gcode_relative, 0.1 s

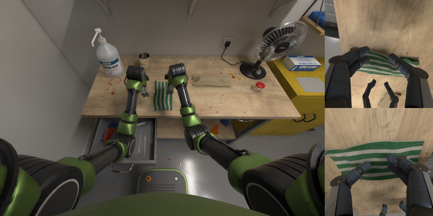R 669 -46 970, -3 12 -99, -100 -3 2, 33, tips 0 -26 145, 12 25 146, -12 25 146. L 632 109 996, 1 -12 -99, 99 12 0, 38, tips 0 28 145, 12 -27 147, -12 -27 147. Base. Head 0 58. Camera 104 0 1638, 53 0 -85, 0 -100 0

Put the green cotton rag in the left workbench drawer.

T1 G91 G1 X0.3 Y-0.5 Z-1.4 A0.0 B0.0 C0.0 S37.7
T2 G91 G1 X3.2 Y-5.9 Z-0.8 A0.1 B0.0 C-0.9 S38.4
